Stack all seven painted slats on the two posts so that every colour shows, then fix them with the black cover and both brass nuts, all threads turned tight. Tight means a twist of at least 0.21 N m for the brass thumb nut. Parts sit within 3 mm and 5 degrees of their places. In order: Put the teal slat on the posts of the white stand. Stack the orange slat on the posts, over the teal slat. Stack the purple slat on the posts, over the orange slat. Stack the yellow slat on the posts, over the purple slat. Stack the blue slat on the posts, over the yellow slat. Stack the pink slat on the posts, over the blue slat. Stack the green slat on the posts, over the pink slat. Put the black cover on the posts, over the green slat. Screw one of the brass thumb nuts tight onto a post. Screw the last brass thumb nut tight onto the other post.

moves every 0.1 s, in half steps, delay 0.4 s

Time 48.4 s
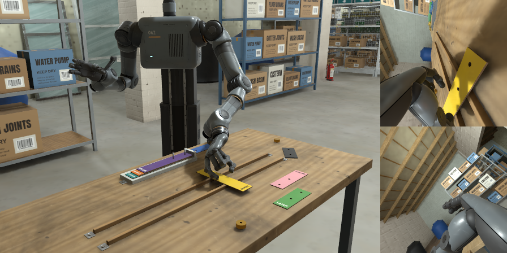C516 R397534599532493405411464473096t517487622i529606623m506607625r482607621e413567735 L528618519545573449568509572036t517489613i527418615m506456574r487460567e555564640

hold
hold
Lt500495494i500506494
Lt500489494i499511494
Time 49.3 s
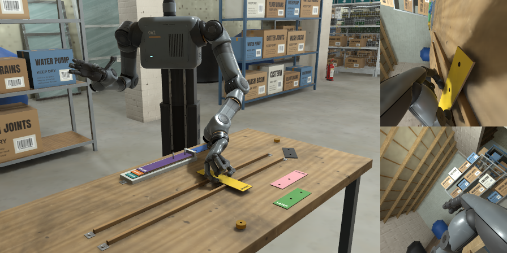C516 R397534599532493405411464473096t517487622i529606623m506607625r482607621e413567735 L527621519545573448569509572026t517483608i527425609m506456574r487460567e552565640

Lm500500497r500500497
Lt501495497i500505498m500500497
Lt500494498i499506499m500500497r500499498
Lt500493499i499507499r500499498
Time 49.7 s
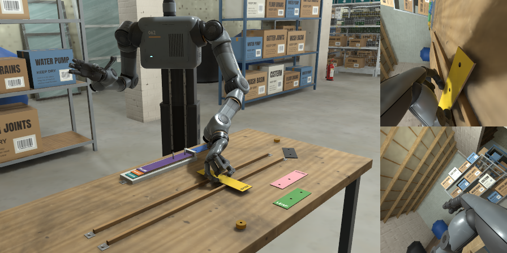C516 R397534599532493405411464473096t517487622i529606623m506607625r482607621e413567735 L527621519545573448568509572026t517483609i527425609m506456572r487460564e552565640

Lt501492498m500499498r500499498
Li499508498m500499498r500499497
hold
Lt501490498i499509497m500500498r500499498
L502498500t502490498i499510497
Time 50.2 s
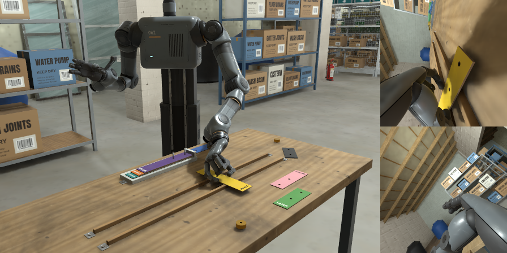C516 R397534599532493405411464473096t517487622i529606623m506607625r482607621e413567735 L527621519545573448569509572026t517483608i527425609m506456568r487459561e552565640

L502496500t502489498
L500472500498506500500i499511496
L500438500498516500500t502488497i499512496
L498422504500528500500
L491430515500544500500t502486496i499513495
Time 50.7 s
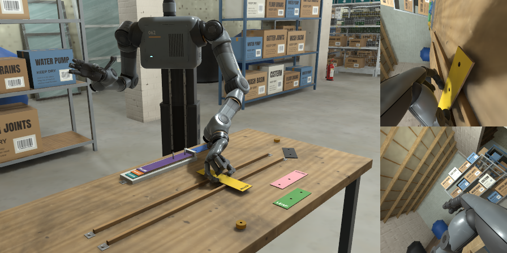C516 R397534599532493405411464473096t517487622i529606623m506607625r482607621e413567735 L528621519545573449568509572026t516483608i527425609m506455565r487458558e553565640

L480446527500554500500
L471464538502554500500
L464476545502554500500t503485496i499514495m500500498r500500499
L460486549500556500500
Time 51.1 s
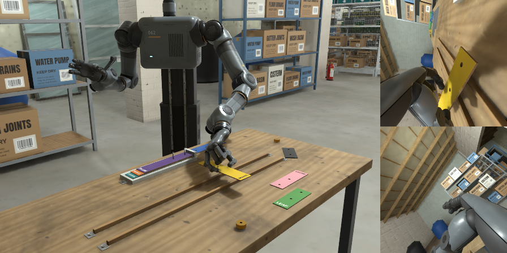C516 R397534599532493405411464473096t517487622i529606623m506607625r482607621e413567735 L527610519539572443576509564026t516483608i527425609m506455565r487458558e563559640

L460492551500556502500
L462496549502556502500
L466498548502554500500
L468498546500554500500e479430454
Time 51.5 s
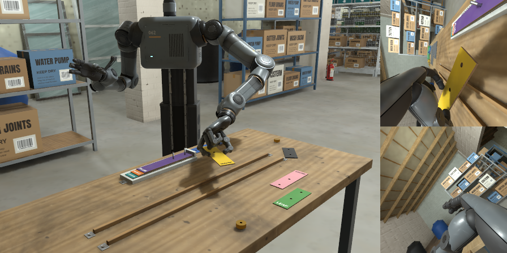C516 R398534599532493405411464473096t517487622i529606623m506607625r482607621e413567735 L521602527514573433595509529026t516483608i527425609m506455565r487458558e581540636

L464498545500556500500e473458460
L458500545502556498500
L457500543502556498500
L453500541502556500500
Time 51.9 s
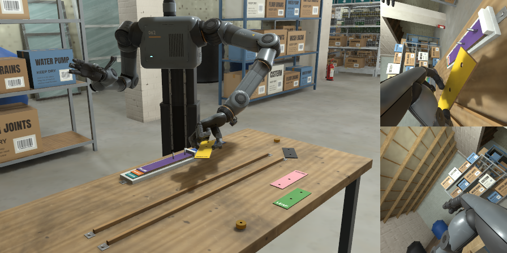C516 R397534599532493405411464473096t517487622i529606623m506607625r482607621e413567735 L512601538485573433599509488026t516483608i527424609m506455563r486458557e583517626

L441500540502544500500
L422500544500524498500
L409500541500510500500
L401500531
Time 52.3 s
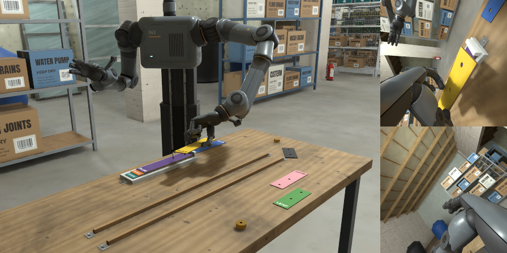C516 R398534599532493405411464473096t517487622i529606623m506607625r482607621e413567735 L503601549460573444586509450026t516483608i527424609m506455563r486458557e577510618

L408504519
L425510510
L449518506
L478524502
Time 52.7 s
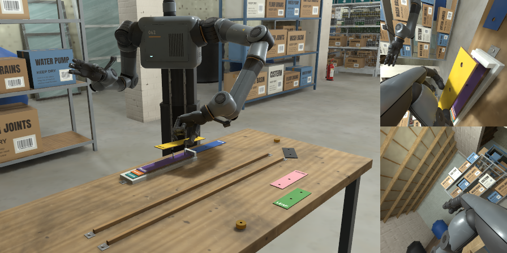C516 R398534599532493405411464473096t517487622i529606623m506607625r482607621e413567735 L487601558449573454574509433026t516483608i527424609m506455563r486458557e571511613

L496520502500500500500
L502510502
Lt504485496
L500500500
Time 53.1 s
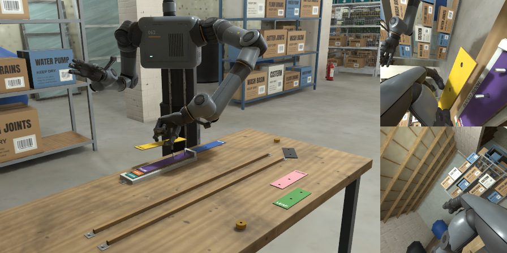C516 R397534599532493405411464473096t517487622i529606623m506607625r482607621e413567735 L470603561449573455573509433026t516483608i527424609m506455563r486458557e564516609

hold
L506502496502500500500
L517506493504498498500e496492496
L525510488506498498500
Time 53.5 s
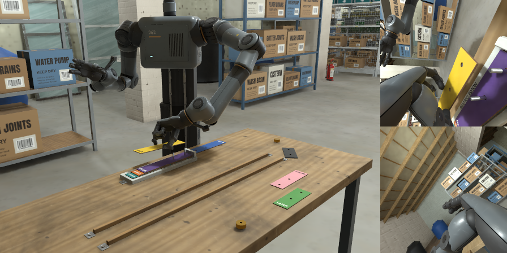C516 R398534599532493405411464473096t517487622i529606623m506607625r482607621e413567735 L469606561449573455573510433026t516483608i527424609m506455563r486458557e563518609

L529514484508498499500
L525514488506498498500
L517512493
L508512497
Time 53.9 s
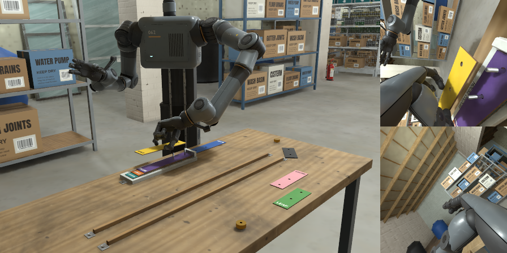C516 R397534599532493405411464473096t517487622i529606623m506607625r482607621e413567735 L471607560450574456574510433026t517483608i527424609m506455563r486458557e562517609

L502508500
L500504500
hold
hold
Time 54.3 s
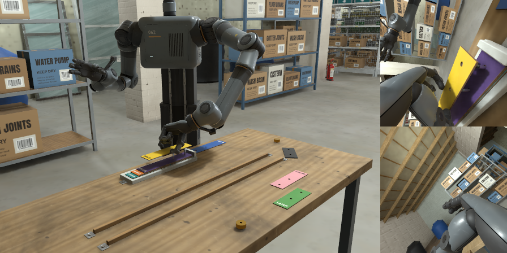C516 R397534599532493405411464473096t517487622i529606623m506607625r482607621e412567735 L476610558451576458575512435026t517483608i527424609m506455563r486458557e562518608

hold
L500502502502502498500
L500504502
L500508500500502500500
L500512500
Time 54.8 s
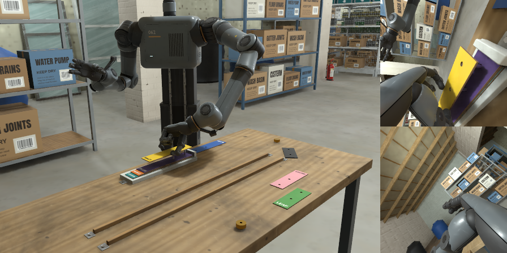C516 R397534599532493405411464473096t517487622i529606623m506607625r482607621e412567735 L477611557451576458575512435026t517483608i527424609m506455563r486458557e561519608

L500518500
L500522500
L500526500
L500526500
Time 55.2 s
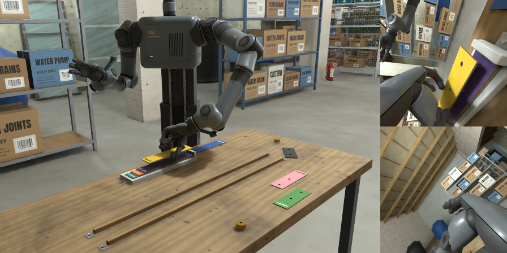C516 R397534599532493405411464473096t517487622i529606623m506607625r482607621e412567735 L477613558451577459574512434026t517483608i527424609m506455563r486458557e560519608

L500518500
L498508500
hold
hold
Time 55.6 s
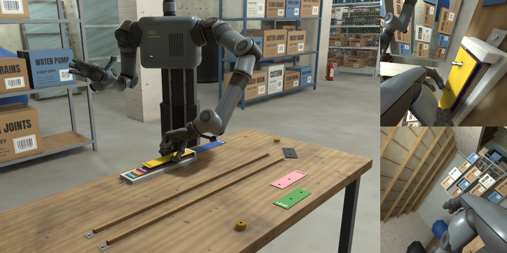C516 R397534599532493405411464473096t517487622i529606623m506607625r482607621e413567735 L477618558450577459574512433026t517483608i527424609m506455563r486458557e558523608

hold
Lt503489497i499511496
L502502500t501496499i500504499
L502498502t500501500i500499500
L500492502t500502500
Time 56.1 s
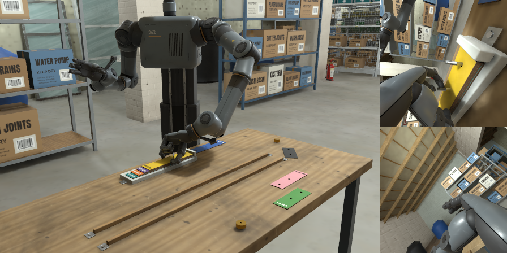C516 R397534599532493405411464473096t517487622i529606623m506607625r482607621e412567735 L476619558450577459574512433026t517483608i527424609m506455563r486458557e557525608

L500480500t500503500i500497500
L502466500t500505504i500495504m500501503r500501503
L509440511t500505505i500495505m500501507r500501505
L520424528m500501509r500501505
L540440551m500500506r500501505
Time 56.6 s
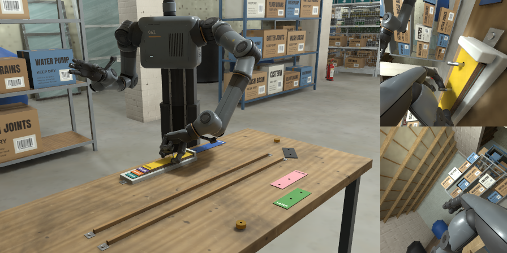C516 R397534599532493405411464473096t517487622i529606623m506607625r482607621e412567735 L477618558451577459574512433028t517484608i527424609m506455563r486458557e558524608

L557470573500504500500m500499504r500501505e563452537
L553488564500520500500m500499503e535466521
L541496545500538500500
L530504532500550498500
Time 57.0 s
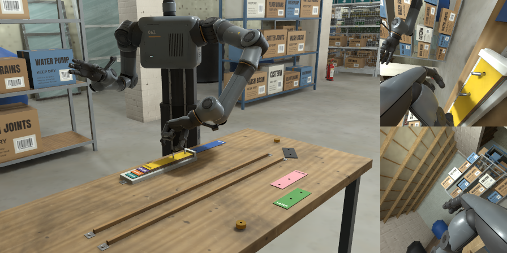C516 R397534599532493405411464473096t517487622i529606623m506607625r482607621e412567735 L480605562451577459574512434035t517489613i527418614m506457571r487459562e565515610

L524504526502556498500
L522502524502558498500
L524502524500558498500
L524502524500558498500
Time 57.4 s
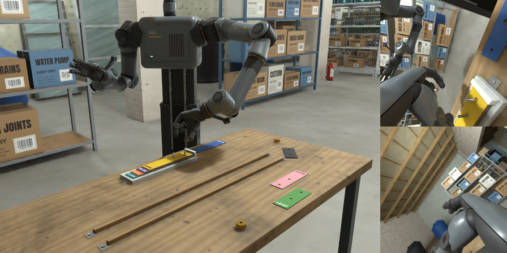C516 R398534599532493405411464473096t517487622i529606623m506607625r482607621e413567735 L490602575444576468560511421036t517489613i527418614m506456575r487460566e574507615

L522502524500556498500
L520502524500556498500
L518502523498558498500e452496474
L520502524498558498500
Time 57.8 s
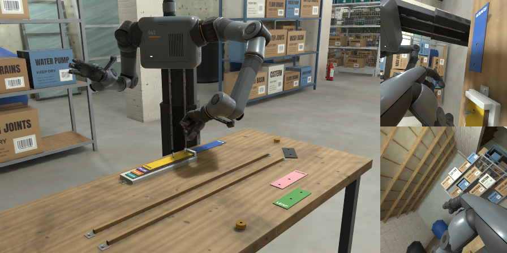C516 R397534599532493405411464473096t517487622i529606623m506607625r482607621e413567735 L496602582436577495522511403036t517489613i527418614m506456575r487460566e567507610

L520500524500556498500
L520500526500558498500
L520502526500558498500e473506492
L518502525498556500500e473500490
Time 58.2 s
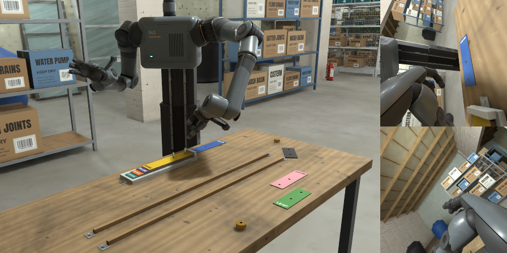C516 R397534599532493405411464473096t517487622i529606623m506607625r482607621e413567735 L501602588440577521480511403036t517489613i527418614m506456575r487460566e559507605

L518502527498556500500e467490487
L516500527500556498500e467488489
L516502529500556498500e465486489
L516502527498556498500e469482492
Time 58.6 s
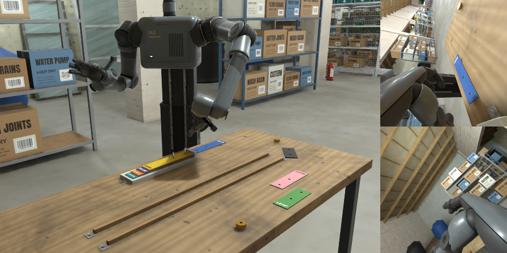C516 R397534599532493405411464473096t517487622i529606623m506607625r482607621e413567735 L506602594454577544441511420036t517489613i527418614m506456575r487460566e552507602

L518502527498556500500
L518506531500556500500
L516506529500556500500
L516506529500556498500e476490494
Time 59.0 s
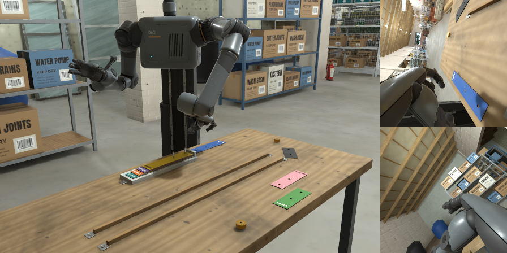C516 R397534599532493405411464473096t517487622i529606623m506607625r482607621e413567735 L511602601476577559413510452036t517489613i527418614m506456575r487460566e545504600

L518510531498554498500e484498497
L514516529498556500500
L512522525500556500500
L507528519500554500500
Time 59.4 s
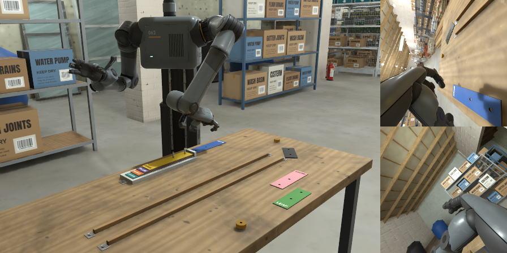C516 R397534599532493405411464473096t517487622i529606623m506607625r482607621e413567735 L516604608503577564401510493036t517489613i527418614m506456575r487460566e539500598

L499532512500552500500
L496530506500546500500
L498526504500536500500
L500518502498526502500
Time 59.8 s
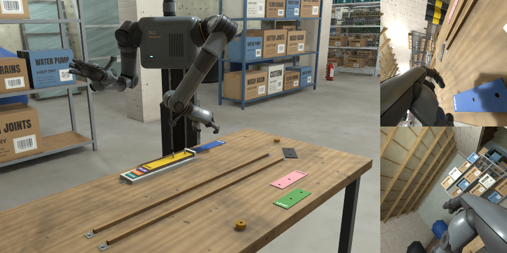C516 R398534599532493405411464473096t517487622i529606623m506607625r482607621e413567735 L520608613529577556407510535036t517489613i527418614m506456575r487460566e533500598

L500512502498518502500
L498506502500510500500
hold
L500500500
